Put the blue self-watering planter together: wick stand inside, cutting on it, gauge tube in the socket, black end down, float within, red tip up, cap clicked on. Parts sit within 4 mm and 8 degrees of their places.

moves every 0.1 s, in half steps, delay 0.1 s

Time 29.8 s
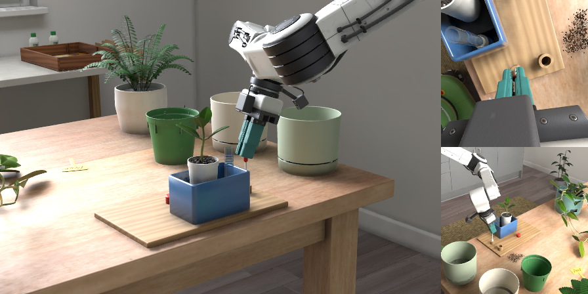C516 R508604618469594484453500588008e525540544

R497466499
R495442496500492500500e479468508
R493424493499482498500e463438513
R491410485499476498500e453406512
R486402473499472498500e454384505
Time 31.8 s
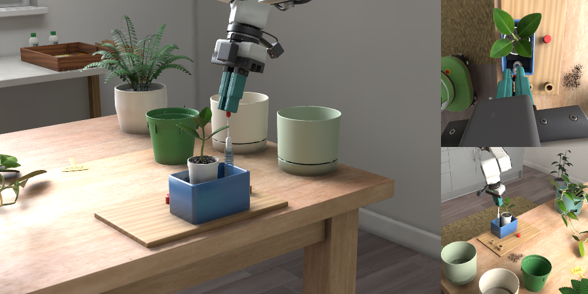C516 R499576598477594474426500567008e516508531

R496556500e500520512
R497558502e500520512
R498554501e500520512
R498546501e501516509
R496534500
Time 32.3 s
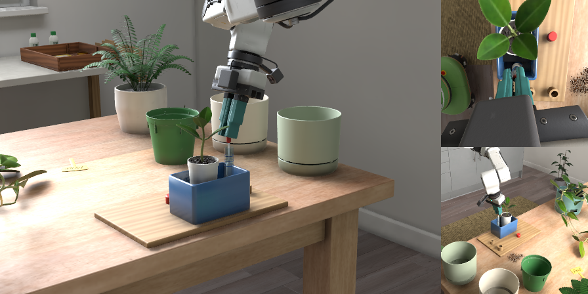C516 R499589598477594474426500567008e517514532

R496520500
hold
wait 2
R497504502500500500519
hold
hold
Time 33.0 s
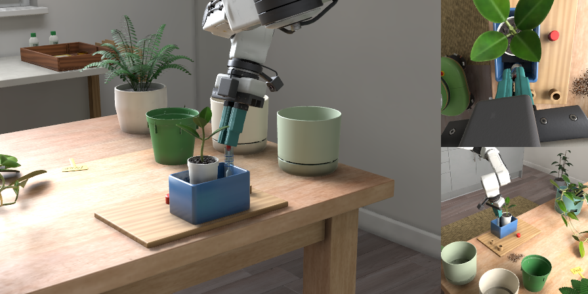C516 R499592598476594474426500567008e517516533

R497504499
hold
hold
hold
hold
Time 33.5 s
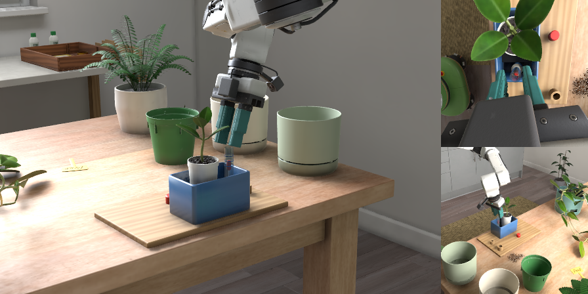C516 R500592598476594474426500567027e517516532

hold
hold
R490494506499496498519
R481482514499492498500
R457480526497484502500
R435486535495478503500
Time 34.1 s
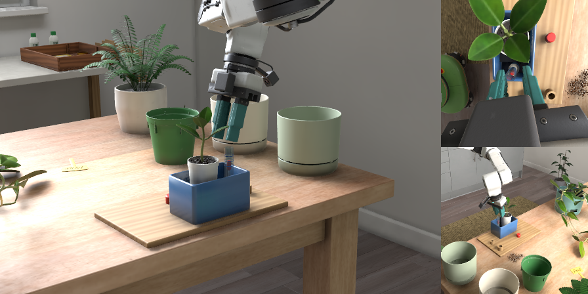C516 R497589600478594473423501564028e517516534

R418508539495474503500e479494576
R412532533495474503500e484502580
R417562521495478503500e495520571
R430584508497480502500e503532562
R450594495498484504500
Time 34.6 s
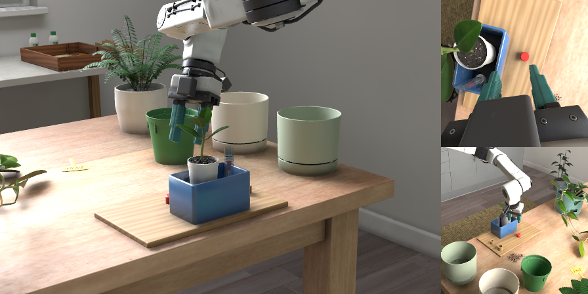C516 R477596607483591463411501545046e513518553

R465592489498488504500
R478576488
R486554492501498502500
R491530496501498502500
hold
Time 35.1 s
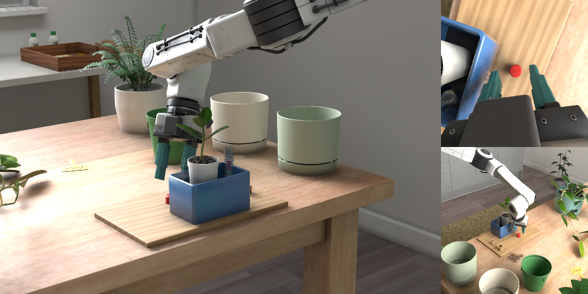C516 R471613605484591461407500538046e517528563

hold
hold
R493522497500500500494
R492538495
R492544495
R492540495e503504501
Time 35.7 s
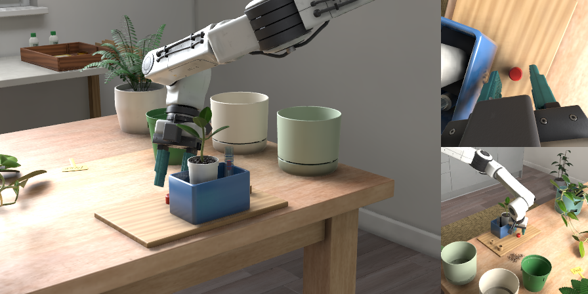C516 R471617604484591461407500537046e518530564

R493528497
R494514499500502500460
hold
hold
hold
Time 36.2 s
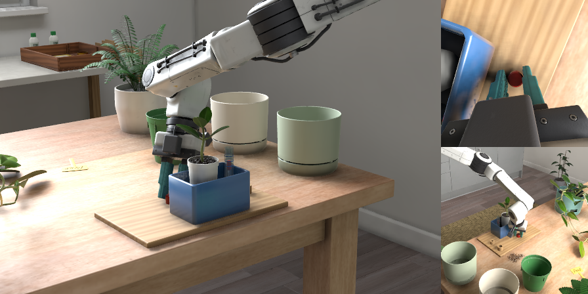C516 R470622603484591461408500538023e519532565

hold
hold
R492506502
hold
hold
R495506503
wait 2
R495490503
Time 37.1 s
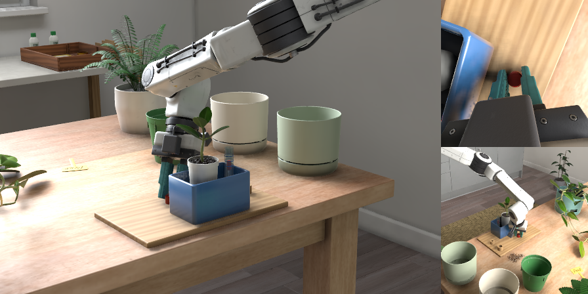C516 R470622603483591461408500538023e519532566

R498470504499498503500
R502444508501498509500
R509426511501500513500
R520414509501500513500e480442449
R530412507501500513500
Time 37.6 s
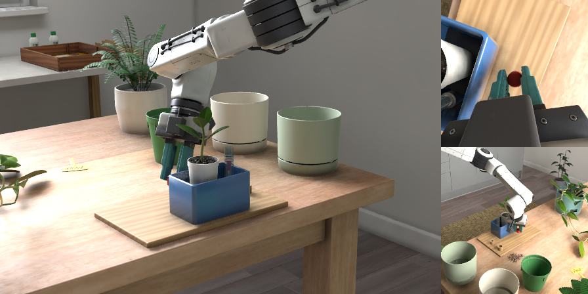C516 R472610605478590462408493538023e516527559

R543416502501500513500
R556422496500498512500
R569438486500498512500e496462460
R576456479501498509500e499468461
R577484472500500507500
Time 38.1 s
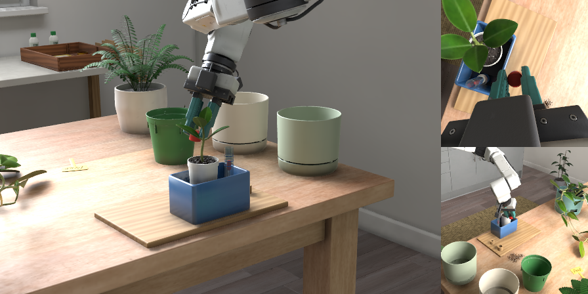C516 R485588604466587463409481538023e514515546

R569510471500500507500
R546526479
R521530489
R503522498500498500500
R498512501
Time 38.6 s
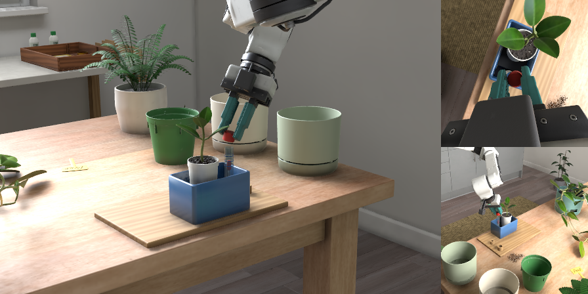C516 R500588597462585464411476538023e516517538

hold
hold
R497512499
R497518499
R494516499
R491508501
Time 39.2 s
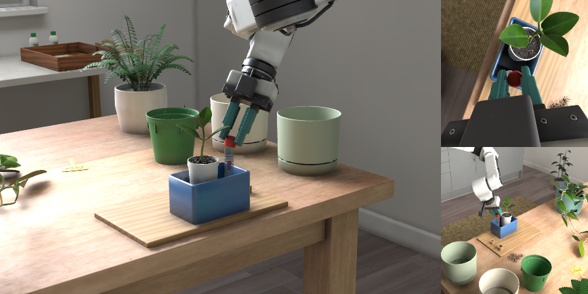C516 R501590597461585463410475537023e516518538

R489504502
R489506502499500498500
R494508501499500487500e494492513
R496510500498500473500
R496510500498500466500
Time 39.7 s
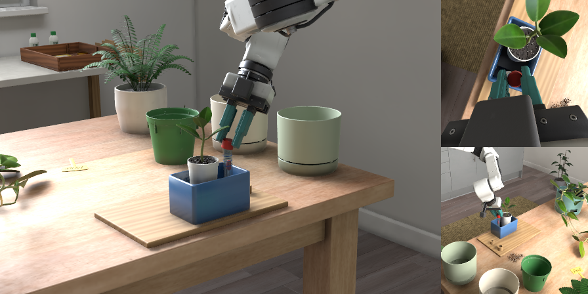C516 R499591597464586463410479537023e516518539

R498512501497500464500
R498508501498500478500
hold
hold
hold
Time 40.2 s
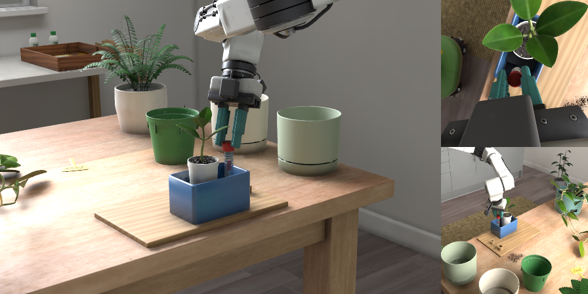C516 R500592597484591461407500538023e516519540

hold
R496510500
R496514500
R498516501499500498500
R498516501
R498516501
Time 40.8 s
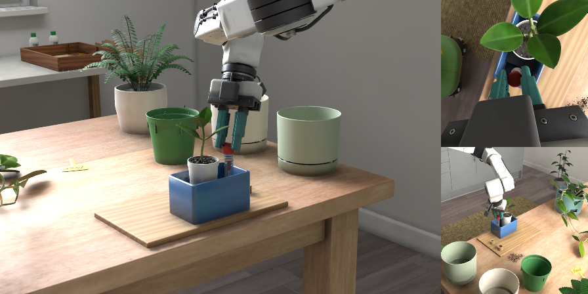C516 R500594597484590460407500537023e516520541

R497520499
hold
hold
R497512499
R497506499500500500517
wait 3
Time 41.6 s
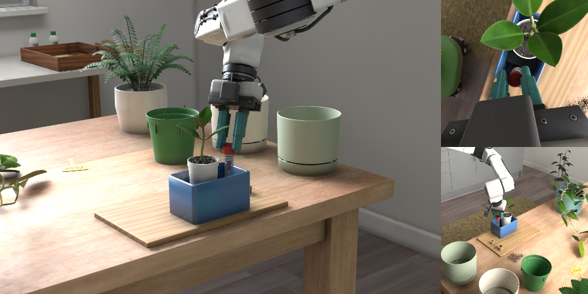C516 R500594597484590460407500537023e516520541

hold
hold
R497502502500500500520
R498490504
R500474507e491476505
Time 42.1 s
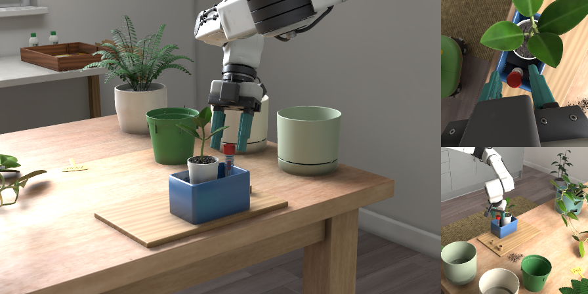C516 R500594597484590460407500537049e516520541

R509462506e490472504
R522458505e493474500
R545460501e492468498
R566464497e488456500
R575472492e490464504
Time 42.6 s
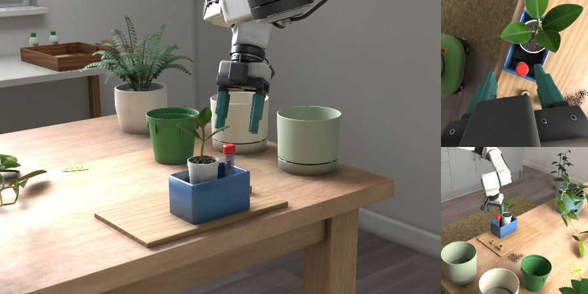C516 R506584598484590460407500537060e515514540

R571478489e490462506
R554486492e490468514
R533488496
R513494499
hold
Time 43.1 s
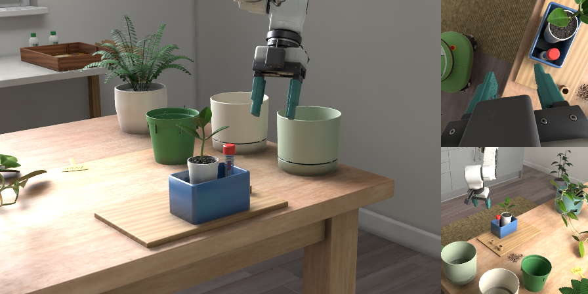C516 R522577596483590460407500538060e513506539

hold
R497506502
hold
hold
hold
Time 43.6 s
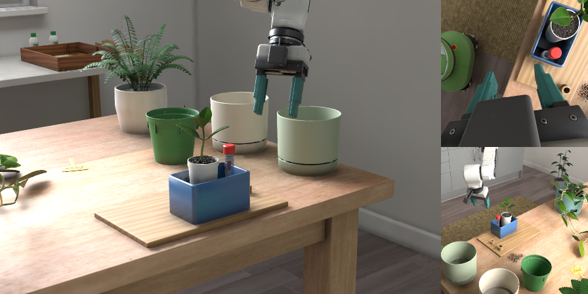C516 R523577596484590460407500537060e513506539

hold
hold
hold
